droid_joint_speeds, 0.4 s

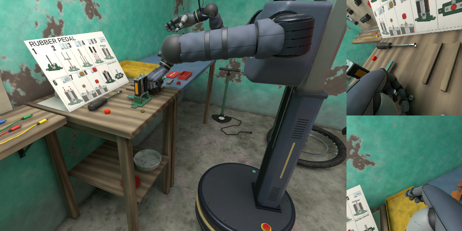R joints 28 53 -1 139 36 -90 103, 511 -286 1089, 65 50 -57, 64 -76 7, 96, tips 15 -12 123, 21 106 124, 4 106 125, -13 107 122, -28 104 102. L joints 80 0 -100 80 52 -100 125, 545 -31 809, 0 0 -100, -73 -68 0, 0, tips 18 -35 106, 19 -55 107, 7 -44 70, -10 -40 62, -21 -39 57. Torso joints 629. Base. Camera 271 870 1190, 16 -86 -48, -98 -20 3

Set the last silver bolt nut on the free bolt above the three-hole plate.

[-0.03, 0.00, 0.01, 0.01, -0.01, 0.01, 0.00, 0.00, 0.000, 0.000, 0.000, 0.000, 0.000, 0.000, 0.000, 0.000, 0.000, 0.000, 0.000, 0.000, 0.000, 0.000, 0.000, 0.02, 0.00, 0.00, 0.01, 0.02, -0.01, 0.00, 1.00, 0.000, 0.000, 0.000, 0.002, 0.001, 0.002, 0.000, 0.000, -0.007, 0.000, 0.000, -0.004, -0.001, -0.002, -0.007, 0.005, 0.000, 0.000, 0.000]
